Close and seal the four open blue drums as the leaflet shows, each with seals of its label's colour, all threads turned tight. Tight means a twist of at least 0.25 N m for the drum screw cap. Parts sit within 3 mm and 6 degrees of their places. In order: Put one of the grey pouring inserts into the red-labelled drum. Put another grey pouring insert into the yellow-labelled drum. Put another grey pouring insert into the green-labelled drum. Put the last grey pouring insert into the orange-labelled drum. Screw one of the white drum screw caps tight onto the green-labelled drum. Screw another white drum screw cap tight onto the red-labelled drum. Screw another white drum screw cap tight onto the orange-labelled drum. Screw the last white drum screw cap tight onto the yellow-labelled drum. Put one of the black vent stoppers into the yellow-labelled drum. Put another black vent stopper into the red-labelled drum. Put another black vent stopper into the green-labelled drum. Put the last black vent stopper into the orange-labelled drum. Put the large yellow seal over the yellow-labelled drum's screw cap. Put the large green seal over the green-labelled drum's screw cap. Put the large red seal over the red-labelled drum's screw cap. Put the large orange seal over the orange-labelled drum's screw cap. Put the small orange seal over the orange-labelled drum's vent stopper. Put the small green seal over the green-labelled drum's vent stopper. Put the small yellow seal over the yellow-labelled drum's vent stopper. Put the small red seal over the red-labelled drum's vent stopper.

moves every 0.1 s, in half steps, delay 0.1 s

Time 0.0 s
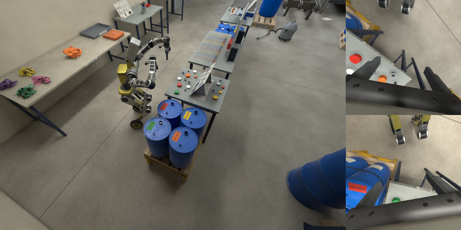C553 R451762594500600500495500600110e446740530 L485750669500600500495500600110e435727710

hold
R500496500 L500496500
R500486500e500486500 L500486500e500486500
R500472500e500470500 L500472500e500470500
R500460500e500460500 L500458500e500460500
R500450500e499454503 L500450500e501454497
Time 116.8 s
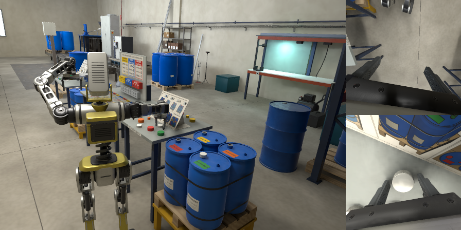C518 R478694757500600500595500468070e486627686 L312602693500600500406500466110e287580634

hold
hold
hold
R501500498
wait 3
R500500500500500500466
hold
hold
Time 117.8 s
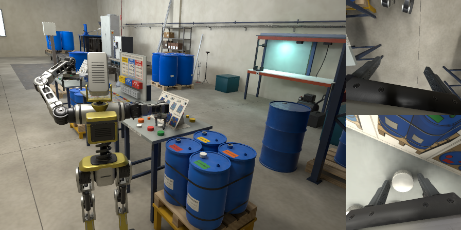C518 R478694756500600500595500468049e486627686 L312602693500600500406500466110e287580634

hold
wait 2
R500468500500498500500
R501436498500490500500
R508424486500464500500
R516434470500436500500
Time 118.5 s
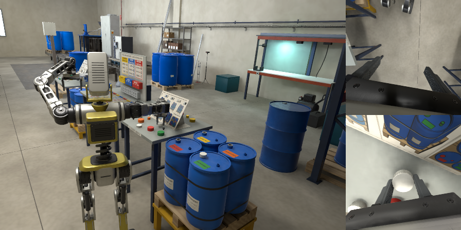C518 R479685756500600500597500474049e489623684 L312602693500600500406500466110e287580634

R529460452500424500500
R537484436500422500500
R541498429499420502500
R541500429497420501500
R541500429498420499500
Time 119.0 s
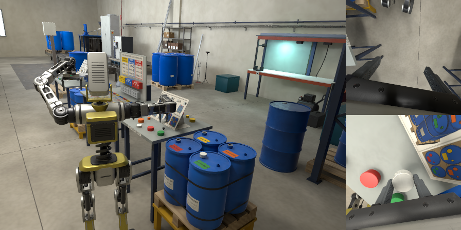C518 R487678741500600500590500544049e503619668 L312602693500600500406500466110e287580634

R541500429500420500500
R542500427499420502500
R542500427499420502500
R541500429498420499500
R541500429498422499500e521482429
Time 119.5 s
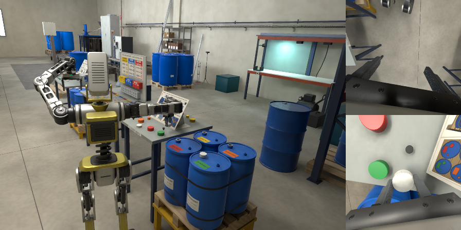C518 R497678723500600500543500590049e510614653 L312602693500600500406500466110e287580634

R541500429499422502500e516488429
R543500430499420502500
R544500428498420499500
R541500429500420500500
R541500429499420502500
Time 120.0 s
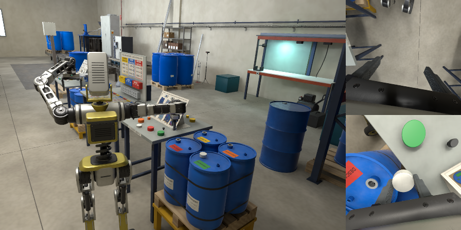C518 R510678702500600500464500593049e514608629 L312602693500600500406500466110e287580634

R541500429500420500500e496488432
R540500431498422499500e494494435
R536500438498430499500
R523500462500456500500
hold
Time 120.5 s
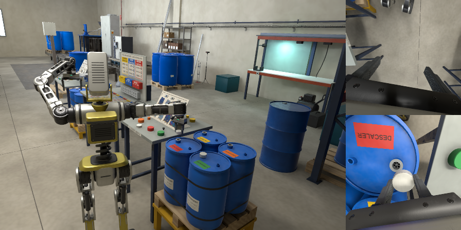C518 R520678684500600500414500550049e512606614 L312602693500600500406500466110e287579634

R500500500
hold
R499500497500498500500
R492502486500488500500
R486506476500478500500
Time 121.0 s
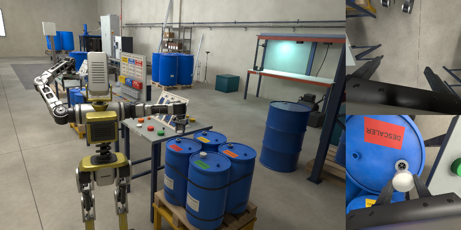C518 R520678684500600500411500546049e512606613 L312602693500600500406500466110e287580634

R487516477500474500500
R491526484497476501500
R495530493497482501500
R499530497500492500500
R500530500e503514504
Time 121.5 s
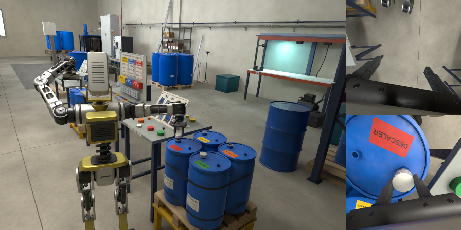C518 R517684679500600499404500528049e512606612 L312602693500600500406500466110e287580634

R500530500e503512504
R500526500
R500518500
hold
hold
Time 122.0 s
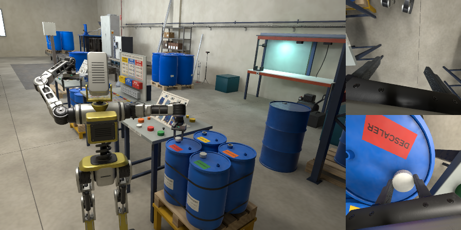C518 R517690679500600500404500528049e512607613 L312602693500600500406500466110e287580634

R499502497500548500500
R499504497499596502500e500500500
R499504497499618502500
R498504499499620502500e500498500
R498504499499620502500e500500500
